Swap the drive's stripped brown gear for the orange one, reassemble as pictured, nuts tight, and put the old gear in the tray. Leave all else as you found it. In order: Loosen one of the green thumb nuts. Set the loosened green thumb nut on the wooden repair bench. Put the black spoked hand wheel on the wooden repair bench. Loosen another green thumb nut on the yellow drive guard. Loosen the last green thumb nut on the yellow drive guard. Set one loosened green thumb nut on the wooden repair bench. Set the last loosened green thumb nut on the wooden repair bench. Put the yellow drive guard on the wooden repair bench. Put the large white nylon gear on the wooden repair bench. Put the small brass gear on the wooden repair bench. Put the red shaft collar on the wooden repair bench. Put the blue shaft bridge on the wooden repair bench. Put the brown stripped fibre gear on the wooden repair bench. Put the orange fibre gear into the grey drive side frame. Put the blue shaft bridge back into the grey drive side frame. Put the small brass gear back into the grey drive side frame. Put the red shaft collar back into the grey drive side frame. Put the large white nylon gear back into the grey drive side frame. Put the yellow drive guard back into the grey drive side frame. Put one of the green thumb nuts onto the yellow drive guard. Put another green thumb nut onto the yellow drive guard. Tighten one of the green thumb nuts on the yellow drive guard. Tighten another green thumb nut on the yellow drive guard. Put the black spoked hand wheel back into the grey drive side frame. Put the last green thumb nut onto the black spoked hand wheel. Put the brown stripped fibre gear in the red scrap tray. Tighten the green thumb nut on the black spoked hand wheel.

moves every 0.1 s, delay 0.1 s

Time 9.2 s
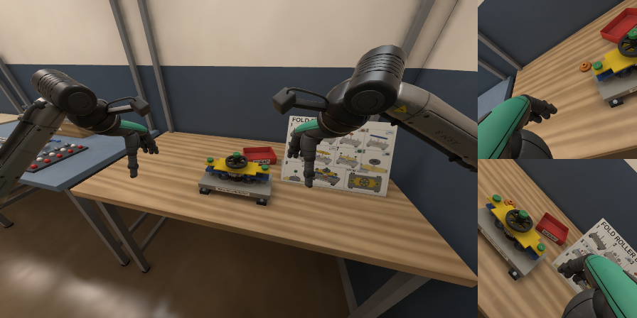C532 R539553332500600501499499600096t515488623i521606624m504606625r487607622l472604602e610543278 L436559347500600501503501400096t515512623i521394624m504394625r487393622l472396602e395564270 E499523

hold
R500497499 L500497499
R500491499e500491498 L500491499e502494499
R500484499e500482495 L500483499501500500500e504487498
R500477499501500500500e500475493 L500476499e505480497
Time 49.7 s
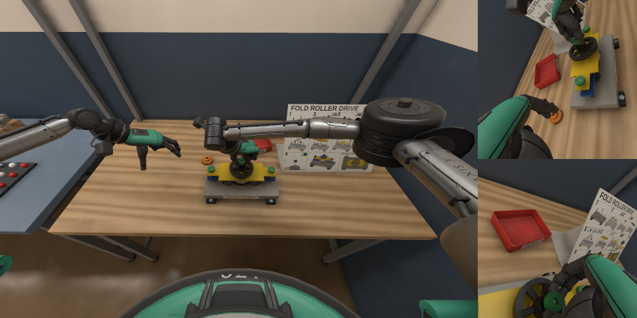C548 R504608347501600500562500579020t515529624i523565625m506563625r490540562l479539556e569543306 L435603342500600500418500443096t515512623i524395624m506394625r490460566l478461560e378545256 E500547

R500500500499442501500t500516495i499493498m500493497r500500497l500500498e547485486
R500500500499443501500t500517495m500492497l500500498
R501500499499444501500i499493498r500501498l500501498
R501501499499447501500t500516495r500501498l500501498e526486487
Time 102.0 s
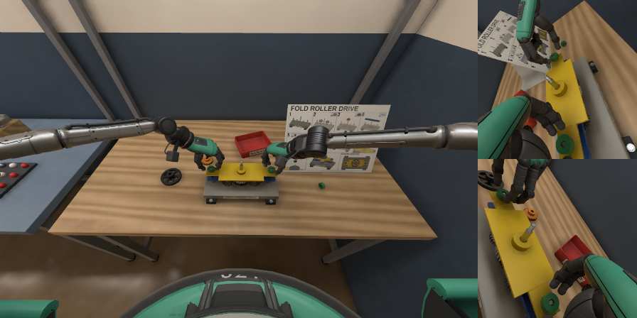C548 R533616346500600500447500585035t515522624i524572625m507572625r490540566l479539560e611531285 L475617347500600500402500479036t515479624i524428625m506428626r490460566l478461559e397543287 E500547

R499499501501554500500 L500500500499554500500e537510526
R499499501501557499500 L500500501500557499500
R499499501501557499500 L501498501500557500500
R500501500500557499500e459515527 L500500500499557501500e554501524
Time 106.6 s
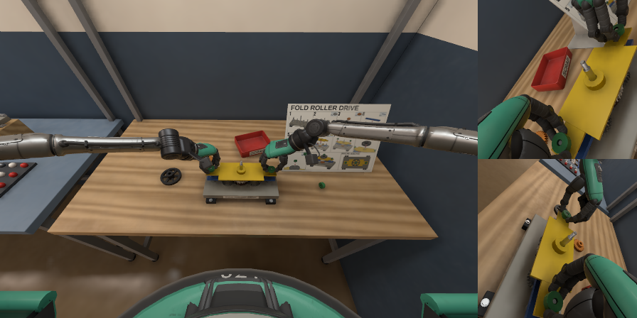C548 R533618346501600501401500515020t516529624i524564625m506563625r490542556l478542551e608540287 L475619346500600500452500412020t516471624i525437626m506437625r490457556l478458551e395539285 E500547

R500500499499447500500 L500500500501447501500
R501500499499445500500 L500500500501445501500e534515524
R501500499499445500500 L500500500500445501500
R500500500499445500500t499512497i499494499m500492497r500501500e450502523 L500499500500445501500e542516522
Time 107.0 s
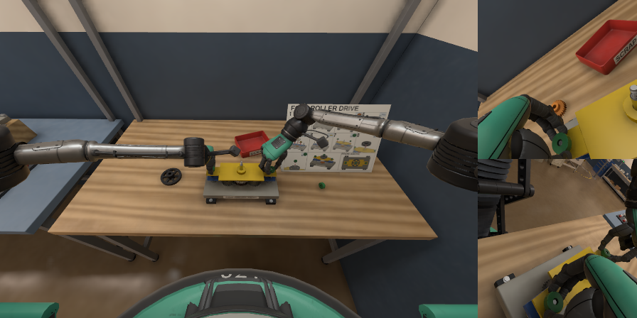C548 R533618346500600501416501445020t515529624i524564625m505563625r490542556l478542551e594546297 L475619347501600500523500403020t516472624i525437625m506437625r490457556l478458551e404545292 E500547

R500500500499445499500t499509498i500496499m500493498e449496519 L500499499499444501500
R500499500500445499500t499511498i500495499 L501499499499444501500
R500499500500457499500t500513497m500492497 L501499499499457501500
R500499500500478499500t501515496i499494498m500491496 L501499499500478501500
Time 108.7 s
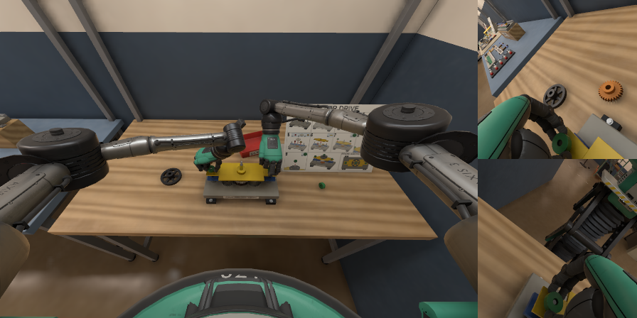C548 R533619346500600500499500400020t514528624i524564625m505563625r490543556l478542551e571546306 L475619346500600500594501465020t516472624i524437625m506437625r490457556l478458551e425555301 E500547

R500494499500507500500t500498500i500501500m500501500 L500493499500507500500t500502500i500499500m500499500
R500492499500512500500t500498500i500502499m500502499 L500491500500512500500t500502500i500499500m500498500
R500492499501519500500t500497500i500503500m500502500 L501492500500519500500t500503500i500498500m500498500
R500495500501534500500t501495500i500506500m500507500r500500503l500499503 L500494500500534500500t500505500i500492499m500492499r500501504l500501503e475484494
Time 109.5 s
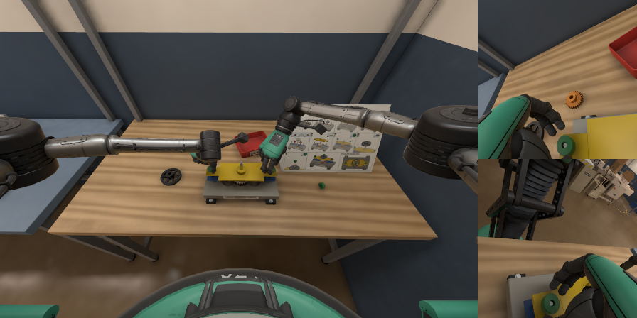C548 R533616346501600500426501432035t515522624i524571625m506572626r490541561l478540555e588544300 L475616347499600500538500408035t515478624i524428625m506428625r490459561l479460555e410546296 E500547

R500499500501557501500r500501503l500500502 L499500499499557499500r500500502l500500502
R500499500501554501500r500500502e537487473 L499499499499553499500r500500502
R500500499501550501500e527479478 L499500499500550499500l500500502e484482487
R500500499501543501500l501500501 L499500501500543499500r500500502l500500501
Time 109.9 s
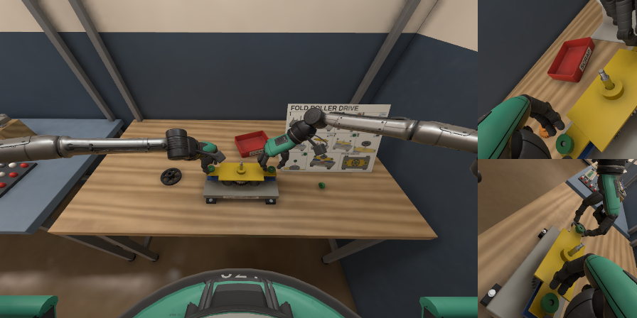C548 R533615347501600500400501505035t515522624i524571625m506572626r490541565l478540558e606540290 L475616346498600499461499408035t515478624i524428625m506428625r490459564l478460558e396540287 E500547

R500499500501535500500r500500501 L499499502500535498500
R500500500501530500500e504477496 L499500501499530499500l501501501
R500499499501528500500l500499501e501483498 L499499501500528499500e503494503
R500500498500528500500 L500499501500528499500
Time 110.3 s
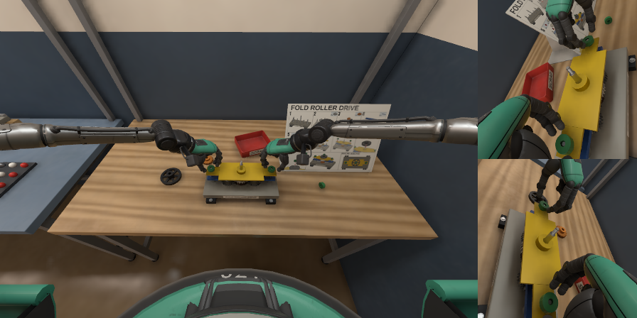C548 R533615346501600501415500553035t515522624i524571625m506572626r490540566l479540559e610531285 L475616346499600500421499438035t515478624i524428625m506428625r490459565l479461559e394533285 E500547

R500499500500529501500 L501498501500529499500e502519501
R500501500500529500500 L501501499499530500500e503530501
R499499501500530500500 L500500500499530500500
R499498501501538500500 L500499501500537499500
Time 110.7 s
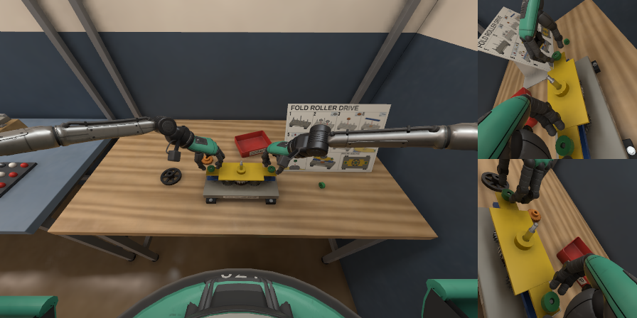C548 R533615346500600500443500582035t515522624i524571625m506572626r490540566l478539559e611530284 L475616346499600500403499475035t515478624i524428625m506428625r490459565l479461560e396540286 E500547

R500500501501548500500 L500500500500548499500
R499500501501555500500e476514522 L500500500500555500500
R499499501501557499500 L500500500500557500500
R499499501500557499500e461512529 L500500501500557500500
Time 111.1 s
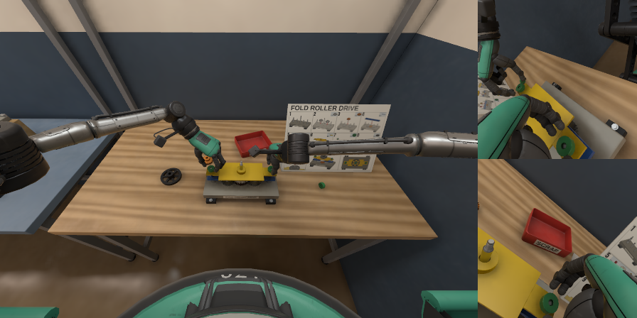C548 R533615346499600500510500600035t515522624i524571625m506572626r490540566l478539559e607537289 L475616347500600501410500543035t515478624i524428625m506428625r490459565l479461560e406547294 E500547

R500501499500557499500 L500501500500557501500
R500500499500558499500e457516523 L500499500500557501500e554494521
R499500499499557499500 L500499500500557502500
R499504499499542499500 L500503501500543502500
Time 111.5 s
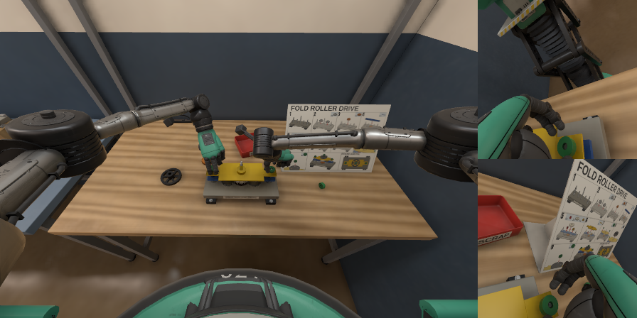C548 R533615347499600501580500560035t515522624i524571625m506572626r490540566l478539559e591543299 L475616346502600500470501595035t515478624i524428625m506428625r490459565l479461560e427548303 E500547

R499511498499522499500 L500510500500522502500
R500510498 L499510500501507502500
R499504499 L499505500501502501500
hold
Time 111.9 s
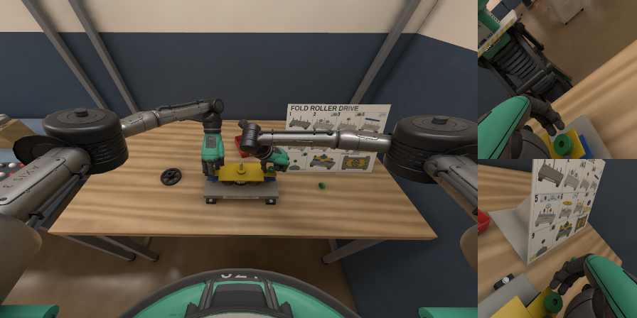C548 R533619346500600501594500534035t515522624i524571625m506572626r490540566l478539559e582549302 L475619346500600500499500600035t515478624i524428625m506428625r490459565l479461560e437548305 E500547

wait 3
R500500500
L499500501
R500500500500501500500
hold
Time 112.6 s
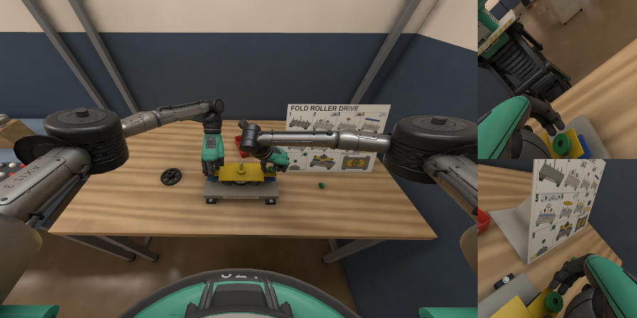C548 R533619346500600500594500535035t515522624i524571625m506572626r490540566l478539559e582549302 L475619347500600500500500600035t515478624i524428625m506428625r490459565l479461560e437548305 E500547

hold
Rt500503501i500496500m500495500 Lt500497500i500503500m500503500
Rt500504501i500495500m500494500 Lt500496500i500504500m500504500
Rt500505500i500495500m500494500 Lt500496500i500504500
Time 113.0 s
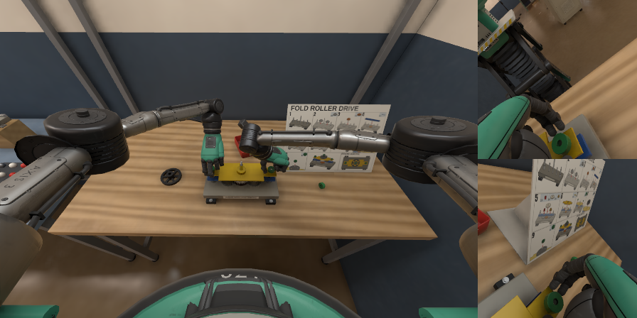C548 R533619346500600500594500534032t515523625i524570625m506569626r490540566l478539559e582549302 L475619347500600500500500600032t515477624i524429625m506430625r490459565l479461560e437548305 E500547

Rt500506500i500494500m500494500 Lt500496500i500504500m500504500
Rt500506500i500495500m500494500 Lt500496500i500504500m500504500
Rt500502500i500494500m500499500 Lt500501500i500504500m500504500
Rt500505498i499498499m500497498 Li500504500m500504500
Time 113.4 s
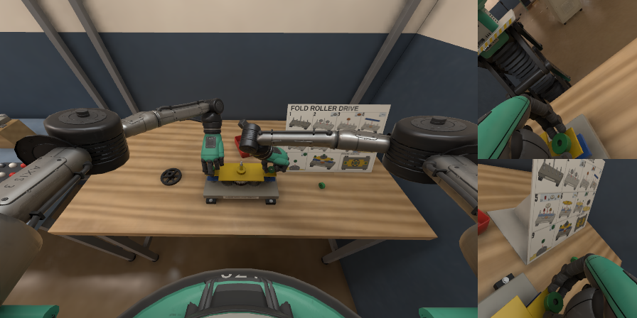C548 R533619346500600500594500534022t515527625i524564626m506564627r490540566l478539559e582549302 L474619347500600500500500600024t516473624i524434625m506434625r490459565l479461560e437548305 E500547

Rt501512496i499495498m500494497r500500498l501501498 Lt500498500i500499500m501500500
Rt501516495i498494497m499492496r500500497 Lt500491498i500503499m500502499r500500499l500500499
Rt501513496i499494498m499493497l501501497 Lt501484496i499505498m500505497r500500497l500500497
R500499500500493500500t501512497r500500497 L500500500500493500500t501482495i499508498m499508497l501500497
R500499500500473500500r500500497l500500498e517488496 L500500499500474500500r500500497e482499497
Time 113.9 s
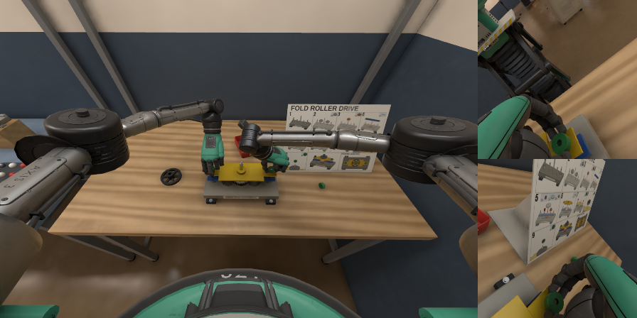C548 R533619346500600500594500535020t515529624i524564625m506564625r490540563l479540557e582549302 L475619347500600500499500600021t516472624i524436625m506435625r490459564l479461558e437548305 E500547

R501499500500455500500l500500498 L500499499500455500500m500508497r500500497l501499497
R501499499500447500500t501513497r500500497l500500498e537481485 L500499499500447500500
R500499499500446500500t501515496i499493498m500493498l500501498 L500500499500445500500r500500497
R500499500499445500500t500517495m500492497r500501497l500501498e539484477 L500500500501445500500t503484496r500500497l500500498e447498478
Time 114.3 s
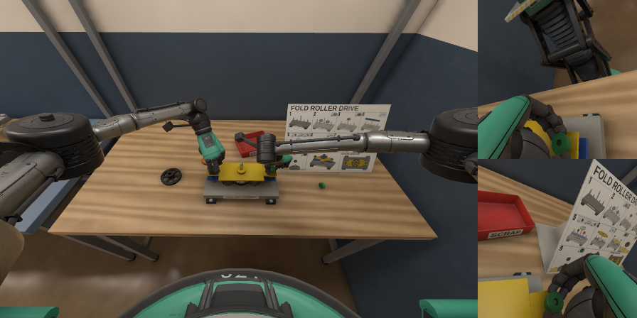C548 R533619346500600500555499583020t516528624i524564625m505563625r490540560l479540554e592543298 L475619347499600500440499580020t514472624i524437625m506436625r490459560l479460555e425548303 E500547

R501499500499445501500i499492498r500501497l500501498 L500499500501445500500
R501500499500445501500l500501498e532485474 L500500500501445499500e454491473
R501500499500447501500r500501498l500501498 L500500500501447499500r499499498l500499498
R501500499499454501500 L499500500501453499500
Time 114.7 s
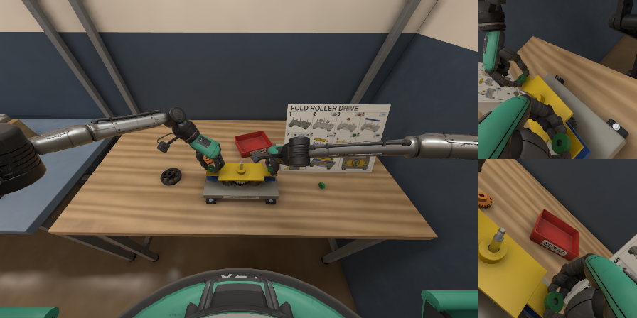C548 R533619346501600500479500598019t516529624i524564625m505563625r490541557l478542552e607537289 L475619347499600500401499514020t515471624i524436625m506436625r491460558l479460553e405547293 E500547

R501500499499460501500e503478497 L499500500501460499500e480482486
R501500499499465501500 L499500500501465500500
R501500500500471501500i498491497r499501499 L499500500500470500500t503484495r500498499l500499499
R501500501500476500500 L499500500500475500500e499483500
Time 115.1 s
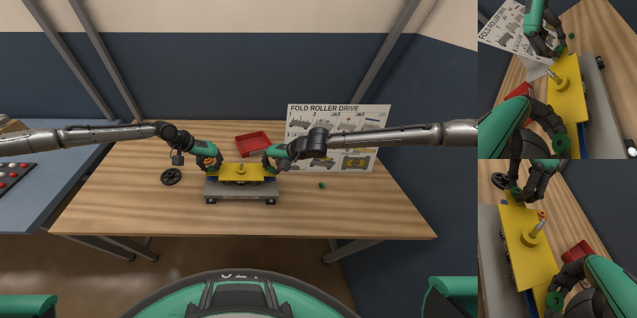C548 R533619346500600500430500571019t515530624i524564625m505564625r490542556l478542551e609529286 L475619347499600500409499459020t515471624i524436625m506436625r490459557l479459551e396540286 E500547

R501500501500478500500e501506500 L499500500500477500500
R501500501499478500500 L500500500500477500500e501491501
R500500500499475500500e507535495 L500501499500475500500i498509497
R500500500499470500500e502539498 L500500500500470501500
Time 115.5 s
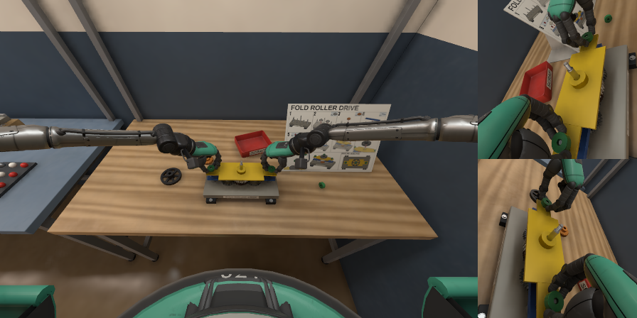C548 R533618346501600501411500545019t516529624i524564625m505564625r490543556l478542551e608529287 L475619347500600500428500431020t516471624i524435625m506435625r490457556l478458550e395535286 E500547

R501500500499465501500 L500501500500464500500
R500500500499459501500 L499500500501458500500
R500500500499453500500 L499500501501452500500e515515512
R500500500499448500500t499516496 L500500501500447501500
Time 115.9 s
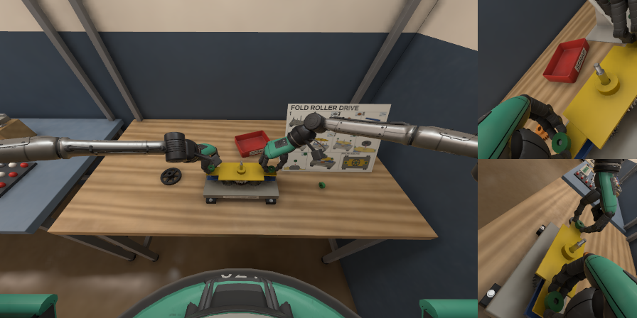C548 R533618346500600501400500493019t516529624i524564625m505564625r490543556l478542551e606542289 L475619346500600500473500404020t516471624i524436625m506435625r490457556l478458550e396539286 E500547

R500500500499445500500 L500499501500445501500e534514524
R500500500499445500500 L500499500500444501500
R500499500499445499500e450501524 L500499500500444501500e542516522
R500499499500445499500e451496521 L500499500500445501500
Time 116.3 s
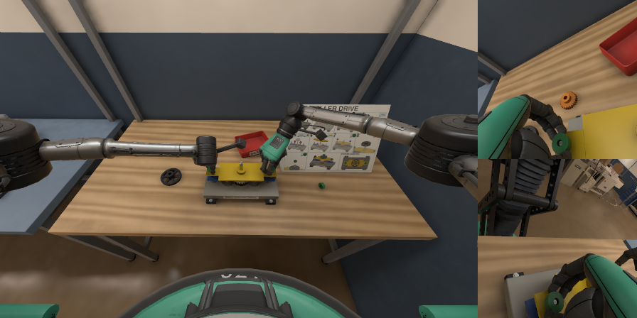C548 R533619346499600501435500424019t515529624i524564625m505564625r490543556l478542551e590547299 L475619347501600500549500413020t516472624i524436625m506436624r490457556l478458550e408546295 E500547

R500499500500445499500 L500499500500445501500i499507498m499507498
R500499500500455499500 L500499499500455501500
R500499500499476499500e481496504 L500499499499475501500
R500499500500492499500
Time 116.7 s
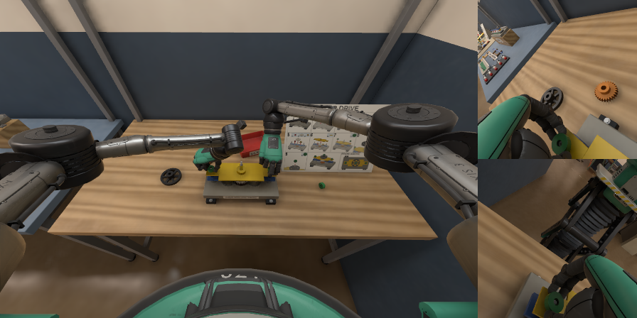C548 R533619346499600500498500400020t514529625i524563625m505563625r490543556l478542551e572546305 L475619347500600501593501464020t515472624i524437625m506436625r490457556l478458550e423553300 E500547

hold
R500499499
hold
hold
R500499500500501500500t500510497i499496499m501495498 L500499499500501500500t501491498i499504499m500504499
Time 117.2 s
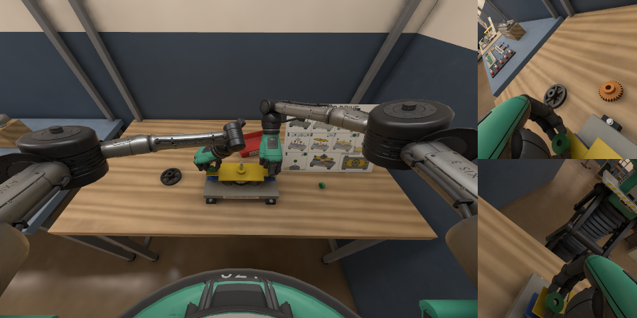C548 R533618346500600500500500400020t514529625i524563625m505563625r490543556l478542551e571545306 L475619347499600500594500466020t515472624i524437625m505436625r490457556l478458550e425554301 E500547

R500499500500502500500t500501500i500499500m500499500 L500499499500502500500t500499500i500501500m500501500
R500496499500505500500t500499500i500501500m500501500 L500496499500504500500t500501500i500499500m500499500
R500493499500507500500t500498500i500501500m499501500 L500493499500507500500t500501500i500498500m500498500e494492500
R500491500500512500500t500498500i500502500m500502500 L500491500500512500500t500502500i500498500m500498500e489489499
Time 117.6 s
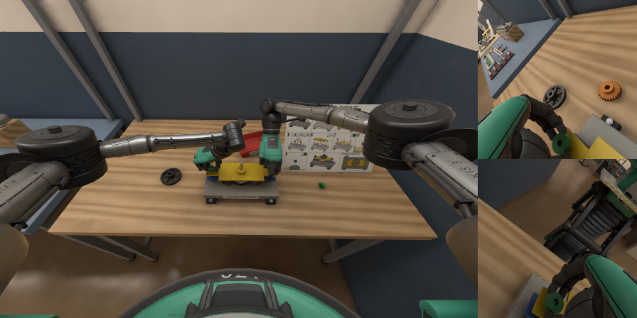C548 R533618346500600500497500400022t514527625i524564625m506564626r490543556l478542551e571545306 L475619347499600500593501463023t516473624i524436625m505436625r490457556l478458550e425554301 E500547

R500492500500519500500t500498500i500503500m500502500 L500492500500519500500t500502500i500498500m500497500e486489498
R500496499500534500500t500495500i500507500m500507500r500499502l500499501 L500496500500534500500t500504500i500495500m500495500r500501502l500501501e475487493
R500499499500548500500t501496500i500506500m500506500r500498506l501498505 L500499500500548500500m500495500r500502506l501502505e464484487
R500500500500555500500r500499505l500498504 L500499500500555499500i500496500m501496500r500501504l500502504
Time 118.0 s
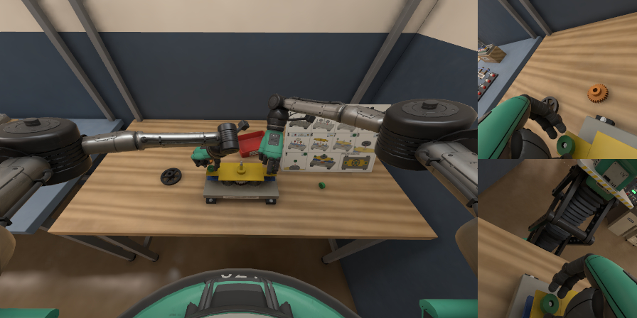C548 R533615346500600501467501405028t514524625i524568625m505568626r490542556l478542551e578544304 L475616347499600500578501437028t515476624i524433625m506432625r490457556l478458551e418549300 E500547

R501500499501557500500m501501500r500499507l501498506e551496476 L500500499499557499500r500503505l501501506e457484476
R500499499501557501500 L499500499499557500500r500502504
R500499499501557501500r500499504l501499504e545490470 L499499499500556500500l501500504e466485475
R500500500501554501500r500500502 L499500499500553499500r500500502l500500502
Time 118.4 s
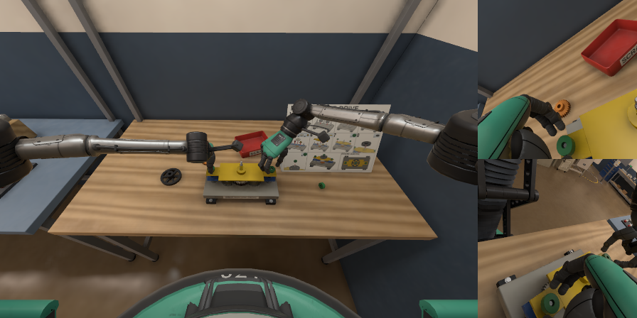C548 R533615346501600500409501458035t515522625i524572625m506572626r490540564l478539557e598543295 L475616347499600499509499400034t515478624i524429625m506428625r490461563l479461557e402542291 E500547

R501499500501550501500e527480478 L500500500499550498500r500500502e483480487
R500499500501543501500r500500501 L499500500499543498500r500499501l500500501
R500500500501535501500 L499498502500535499500r500499501
R500500499501530500500 L499499501500530499500r500499501
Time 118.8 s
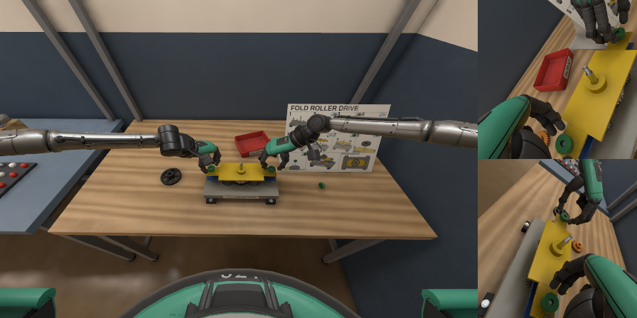C548 R533615347501600500404501528035t515521625i524572625m506572626r490540566l479539559e609535286 L475616346499600499441499419035t515478624i524429625m506428625r490461565l478461559e395535285 E500547

R500500499500528500500 L500499501500529499500
R499499499500528500500e501490498 L500499501500529499500e502502502
R499499499500529500500 L501499501500529499500e502521501
R500499500501530500500 L501500500500529499500e503530501
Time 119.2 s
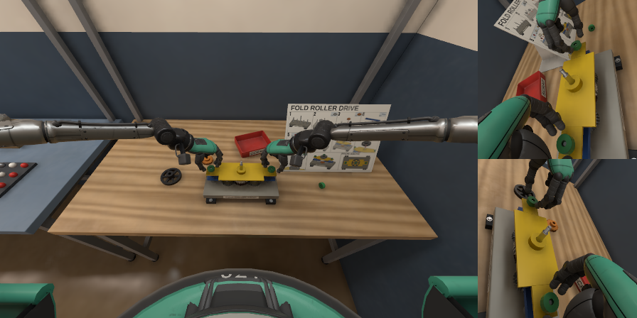C548 R533615346501600500424501565035t515521625i524572625m506572626r490540566l479539559e610529285 L474616347499600500413499451035t515478624i524429625m506428625r490460566l479461560e396533286 E500547

R500500501501530500500 L500501499499530500500
R500500501501537500500 L500499500500537500500
R500499501500548500500e487515513 L501499500500548500500
R499499501501555500500 L501500500500555499500
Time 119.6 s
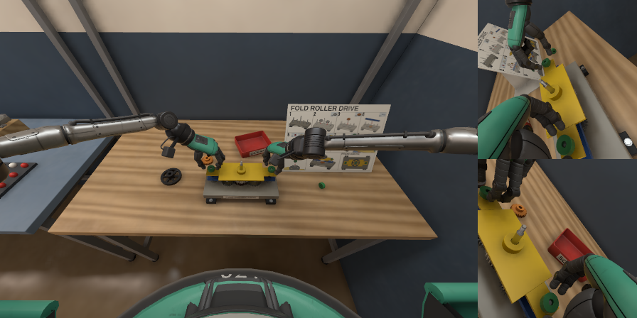C548 R533615346500600500461500592035t515521625i524572625m506572626r490540566l479539559e611534285 L475616347499600500400499495035t515478624i524429625m506428625r490460566l479461560e399543289 E500547

R499499501501557499500e467511528 L501500501499557499500
R499500501500557499500 L500500501499557500500
R499500500500557499500e457513527 L500500500500557501500e554499524
R500500499500558499500 L500500499501557501500
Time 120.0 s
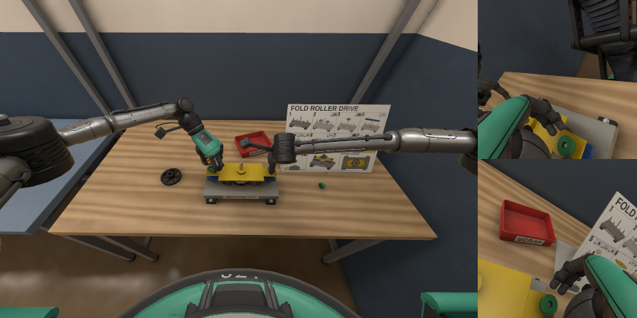C548 R533615347499600501539500592035t515521625i524572625m506572626r490540566l479539559e599539294 L475616347501600500427501568035t515478624i524429625m506428625r490460566l479461560e417548299 E500547

R500500499500557499500e458517519 L500499500501557502500e550493515
R499505498499542499500 L500503501500543502500
R499510498499522499500 L499509501500522502500
R500510499 L498510500501507502500
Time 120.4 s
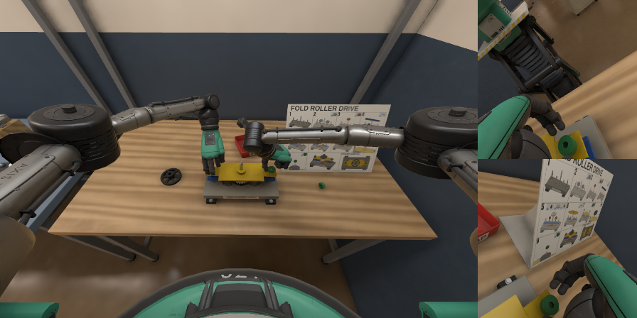C548 R533616346500600501591500540035t515521625i524572625m506572626r490540566l479539559e584546302 L475616346501600500493500600035t515478624i524429625m506428625r490460566l479461560e435546305 E500547

L499505500501502501500
R499501499500500500500
hold
Rt500503499i500499500m500498499 Lt500499500m500501500
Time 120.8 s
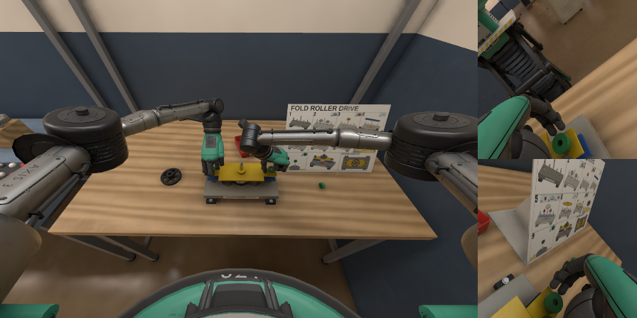C548 R533618346500600501594500534035t515521625i524572625m506572626r490540566l479539559e582548302 L475619347500600500500500600035t515478624i524429625m506428625r490460566l479461560e437547305 E500547

Rt500506499i500495500m500494499 Lt500495500i500504500m500505500
Rt500506500
Ri500495500m500495500 Lt500495500i500504500m500505500
Rt500503500i500495500m500496500 Lt500496500i500504500m500505500
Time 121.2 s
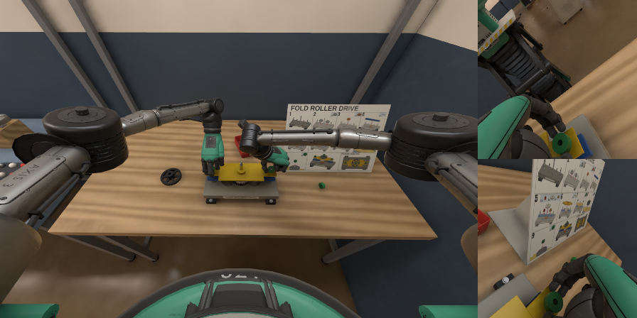C548 R533619346500600501594500534026t515526624i524568625m506567625r490540566l479539559e582548302 L475619347500600500500500600027t515474624i524432625m506432625r490460566l479461560e437547305 E500547

Rt500498500i500495500m500496500 Lt500501500i500504500m500505500
Ri500497500m500501500 Li500504500m500505500
Rt501507498i499498499m500498499 Lt500498499i499500500m500501499
Rt501514497i499495498m500495498r500500497l500501498 Lt500491498i499503499m500504498r500500499l500500499
Rt501516496i499494498m500494498l501500497 Lt501484496i499506498m499506497r500500497l500500497
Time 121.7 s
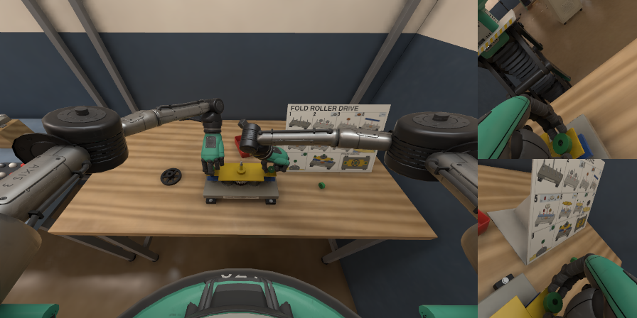C548 R533618346500600501594500534024t515526624i524565626m506565625r490540566l479539559e582548302 L475619347500600500500500600024t515475624i524435625m507436626r490460566l479461560e437547305 E500547

Rt501512497 L500500500500499500500t501482495i499508497m499509496l501500497
R500499500500485500500r500500497l501501497 L500500500500484500500i499508498r500500497
R501499501500463500500l501501497 L500500500500463500500r500500497l501499498e473501495
R501499500500449500500r500500497e535481487 L499499499500450500500t502484496m500508497l501500498
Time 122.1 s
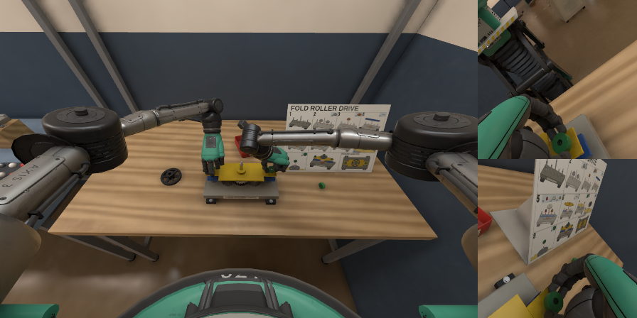C548 R533619346500600501591500541021t515529624i524565625m507565625r490540563l479539556e583547302 L475619347500600500491500600020t515472624i524436625m506437625r490460563l479461557e436548305 E500547

R500499500500446500500t501513497i499494498r500501497l500500498 L500499499500446500500r500500497l500500498
R500500500499445500500t501515496i498493498m499494498l500500498 L500500500500445500500r500500497l500500498
R500500500499445500500t501517495r500501497l500500498e538485475 L500500500501444500500e447498476
R501500500500445501500i499492498l500501498 L499500500501444499500r500499497l500499498
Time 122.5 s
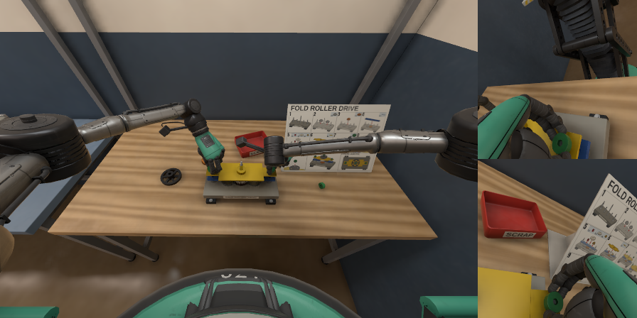C548 R533619346501600500538500593020t515528624i524564625m506564625r490541559l479540553e598540295 L475619347499600500426499567020t515472624i524436625m506437625r490460560l479460554e418548300 E500547

R501500500500445501500r500501498e528485476 L499500500501445499500e456490473
R501500499500450501500 L499500499500450499500
R501500499499457501500e507480493 L499500500500457499500r499499499l500499499e476482483
R501501499499462501500t500515496m501493497r500501499l500501499e497473502 L499501500501462500500
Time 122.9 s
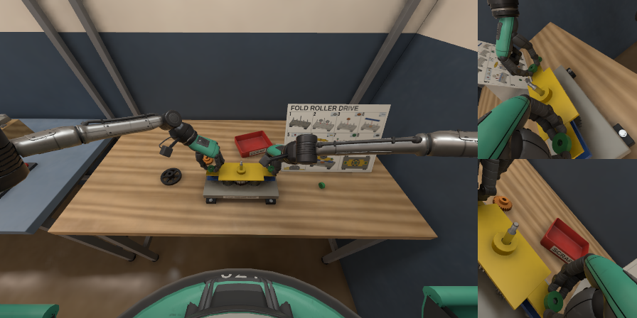C548 R533618346501600500462500593020t516529624i524565625m505564625r490542557l478541551e609534286 L475619347499600500400499496020t515472624i524436625m506437625r490459557l479459552e400544289 E500547

R501500500499468501500 L499500499501468500500
R501500500500474501500 L499500499501474500500r500499499l500500499
R501500501500478500500e497500503 L499501499500477500500e500482501
R500500501500479500500 L499500499500478500500
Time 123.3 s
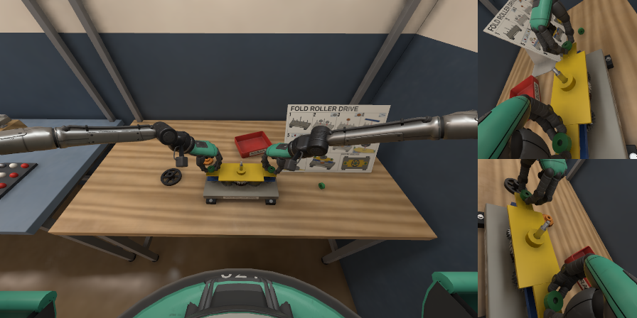C548 R533619346500600500424500565020t516530624i525565625m506565625r490542556l478542551e607524288 L475619347499600500413500451020t515471624i524436625m506437625r490458557l478458551e396537286 E500547

R500500500500478500500e508530495 L500500499500478500500
R500500500500473500500e506538496 L500501499500473501500
R500501500499467500500e499538500 L500501499500467501500
R500501499499463500500t499515495r499501500 L500501500500462500500
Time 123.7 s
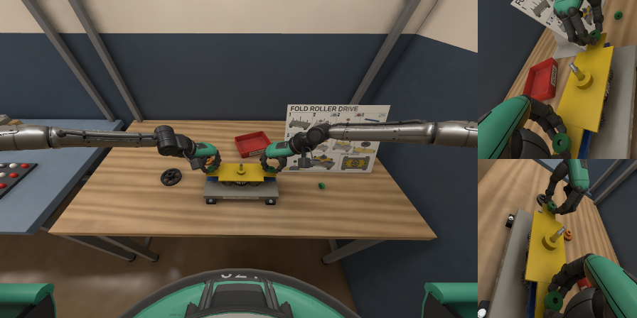C548 R533619346500600501407500537020t516529624i525565625m506564625r490542556l478542551e609535287 L475619347499600500434500425020t515471624i524436625m506436625r490458556l478459551e395534286 E500547

R500500499500457500500 L500500500500456500500
R500501499500450500500 L500500500501449500500e519517515
R500500499499446500500 L500500500501445501500
R500500500499444500500e454506529 L500500500500445501500e536515524
